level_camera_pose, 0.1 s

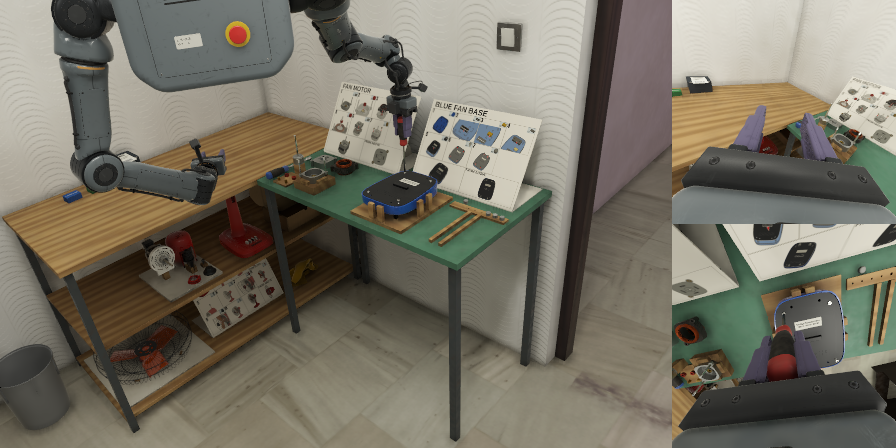R 149 704 1759, 0 100 0, 65 0 -76, 30. L -465 662 1622, -6 6 100, 100 0 6, 50. Base. Camera 933, -6 51 86, 99 11 0
R537676690500600500565500424030 L384665655494506600600500506050 B500500500

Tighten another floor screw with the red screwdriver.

R537675690500600500573500432000
